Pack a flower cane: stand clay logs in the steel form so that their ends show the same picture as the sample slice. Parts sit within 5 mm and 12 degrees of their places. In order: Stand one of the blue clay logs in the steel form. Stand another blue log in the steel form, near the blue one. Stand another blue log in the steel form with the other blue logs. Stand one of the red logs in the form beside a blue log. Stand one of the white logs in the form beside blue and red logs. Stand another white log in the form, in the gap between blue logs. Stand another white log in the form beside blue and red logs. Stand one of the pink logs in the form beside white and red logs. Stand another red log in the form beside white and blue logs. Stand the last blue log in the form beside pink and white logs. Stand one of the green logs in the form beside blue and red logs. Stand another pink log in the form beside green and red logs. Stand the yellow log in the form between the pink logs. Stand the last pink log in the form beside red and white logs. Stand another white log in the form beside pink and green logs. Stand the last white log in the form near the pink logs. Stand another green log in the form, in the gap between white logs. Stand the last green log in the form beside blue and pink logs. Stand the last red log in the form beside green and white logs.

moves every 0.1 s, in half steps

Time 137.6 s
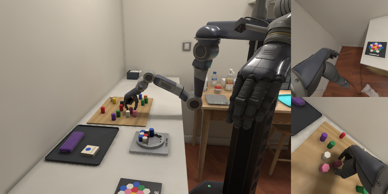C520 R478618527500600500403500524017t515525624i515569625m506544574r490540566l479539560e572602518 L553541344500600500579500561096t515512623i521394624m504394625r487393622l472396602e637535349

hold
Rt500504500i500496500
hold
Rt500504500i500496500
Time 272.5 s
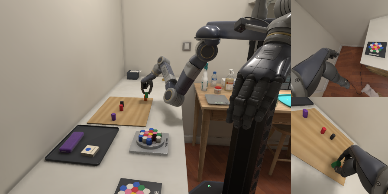C520 R502605569500600501400500506009t515530624i516562625m506544569r490540561l479540555e539593508 L553541344500600500579500561096t515512623i521394624m504394625r487393622l472396602e637535349

R507468421500476500500
R507484399500470500500m500500497r500501497l500501498e530516458
R507494395498468499500
R508500393498466499500m500500497l500501498
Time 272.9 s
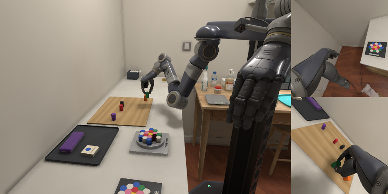C520 R503600549500600501401500486009t515530624i516562626m506544566r490541558l479540553e545596500 L553541344500600500579500561096t515512623i521394624m504394625r487393622l472396602e637535349

R507502395497464501500m500500497r500501499
R506502396497464501500
R508500397498464499500
R507500399498464499500m500501500r499501499l500501499
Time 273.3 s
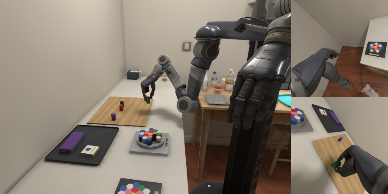C520 R504600526500600501408501460009t515530624i516562626m506544563r490542557l478541551e559600495 L553541344500600500579500561096t515512623i521394624m504394625r487393622l472396602e637535349

R506500401497464501500
R505500402497462501500
R506500403497462501500
R506500403498464499500
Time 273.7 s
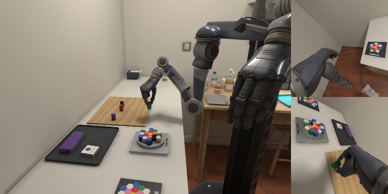C520 R505600504500600501423500436009t515530624i516562626m506545563r490542556l478542551e568602495 L553541344500600500579500561096t515512623i521394624m504394625r487393622l472396602e637535349

R506500403500464500500
R506500403499464502500
R506500401497464501500e503498485
R507498399498466499500e495494478
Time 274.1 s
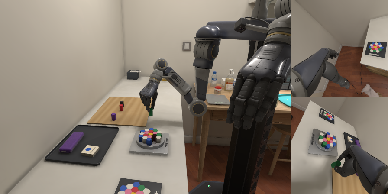C520 R506600482500600501444501417009t515530624i516562626m506545563r490542556l478542551e570602494 L553541344500600500579500561096t515512623i521394624m504394625r487393622l472396602e637535349

R506498396500466500500e490494475
R506500396499466502500e489494473
R506500396497466501500
R506498401497470501500
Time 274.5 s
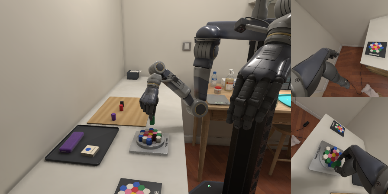C520 R508600458500600501467501405009t515530624i516562626m506545563r490542556l478542551e568601488 L553541344500600500579500561096t515512623i521394624m504394625r487393622l472396602e637535349

R506498408497474501500t502512497r500501500
R506502422500478500500
R505506441500484500500
R504512464497492501500
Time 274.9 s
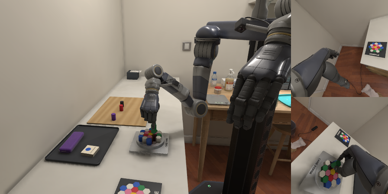C520 R509601441500600501484501401009t515530624i516562626m506545563r490543556l478542551e565598482 L553541344500600500579500561096t515512623i521394624m504394625r487393622l472396602e637535349

R503518485497496501500
R501512498
hold
hold
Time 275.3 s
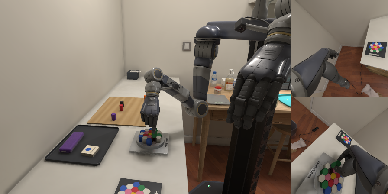C520 R509604438500600500486500401009t516530624i516562626m506545563r490543556l478542551e566599483 L553541344500600500579500561096t515512623i521394624m504394625r487393622l472396602e637535349

hold
R501500503
hold
hold
R499498504
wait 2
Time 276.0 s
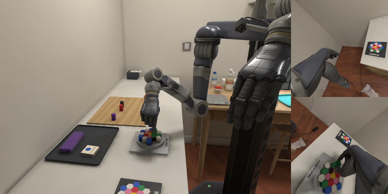C520 R509604439500600500485500401009t516530624i516562626m506545563r490543556l478542551e566599483 L553541344500600500579500561096t515512623i521394624m504394625r487393622l472396602e637535349

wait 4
R500502500
R500506500499502502500
R502510501498504503500
R502510504
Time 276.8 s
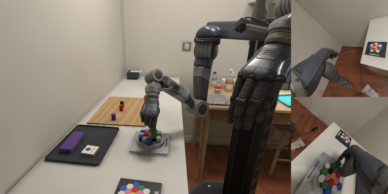C520 R508605438499600499484499401009t516530624i516562626m506545563r490543556l478542551e567600484 L553541344500600500579500561096t515512623i521394624m504394625r487393622l472396602e637535349

R501510503
R502510501
R502510501
R501510503
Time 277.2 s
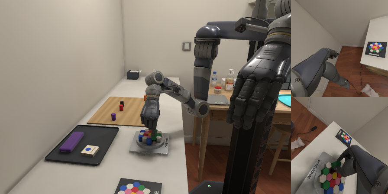C520 R508608438498600499484499401009t516530624i516562626m506545563r490543556l478542551e569600486 L553541344500600500579500561096t515512623i521394624m504394625r487393622l472396602e637535349

R501510503
R502510501
R502512501
R501512503
